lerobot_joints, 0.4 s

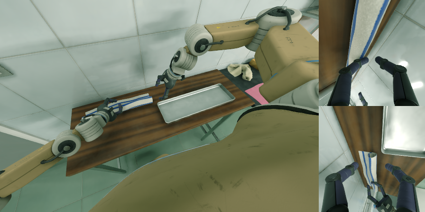R joints 96 52 -102 118 -58 -12 -14, 425 -238 117, 34 27 -90, -92 27 -27, 66, tips 0 -41 146, 0 41 147. L joints 52 21 -85 96 -1 -46 -72, 502 -11 69, 71 -49 -51, 69 34 64, 15, tips 0 16 146, 0 -15 146. Torso joints 575. Base. Camera 80 -38 553, 49 -29 -82, -51 -86 0
{"right_j1.pos": 96.3, "right_j2.pos": 52.3, "right_j3.pos": -102.0, "right_j4.pos": 118.1, "right_j5.pos": -58.3, "right_j6.pos": -11.9, "right_j7.pos": -14.1, "right_grip.pos": 52, "right_thumb_x.pos": 0.0, "right_thumb_y.pos": -41.4, "right_thumb_z.pos": 146.1, "right_index_x.pos": 0.0, "right_index_y.pos": 40.9, "right_index_z.pos": 146.8, "left_j1.pos": 51.6, "left_j2.pos": 20.5, "left_j3.pos": -85.4, "left_j4.pos": 95.8, "left_j5.pos": -0.6, "left_j6.pos": -46.1, "left_j7.pos": -71.6, "left_grip.pos": 12, "left_thumb_x.pos": 0.0, "left_thumb_y.pos": 16.0, "left_thumb_z.pos": 146.4, "left_index_x.pos": 0.0, "left_index_y.pos": -15.4, "left_index_z.pos": 146.5, "t1.pos": 575.2, "forward.pos": 0.0, "left.pos": 0.0, "turn_left.pos": 0.0}

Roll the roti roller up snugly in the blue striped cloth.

{"right_j1.pos": 96.3, "right_j2.pos": 52.2, "right_j3.pos": -102.0, "right_j4.pos": 117.8, "right_j5.pos": -58.2, "right_j6.pos": -11.8, "right_j7.pos": -14.2, "right_grip.pos": 52, "right_thumb_x.pos": 0.0, "right_thumb_y.pos": -41.6, "right_thumb_z.pos": 146.2, "right_index_x.pos": 0.0, "right_index_y.pos": 41.2, "right_index_z.pos": 146.8, "left_j1.pos": 52.6, "left_j2.pos": 17.5, "left_j3.pos": -84.3, "left_j4.pos": 87.1, "left_j5.pos": -2.5, "left_j6.pos": -40.4, "left_j7.pos": -71.0, "left_grip.pos": 12, "left_thumb_x.pos": 0.0, "left_thumb_y.pos": 16.0, "left_thumb_z.pos": 146.4, "left_index_x.pos": 0.0, "left_index_y.pos": -15.4, "left_index_z.pos": 146.5, "t1.pos": 575.1, "forward.pos": 0.0, "left.pos": 0.0, "turn_left.pos": 0.0}
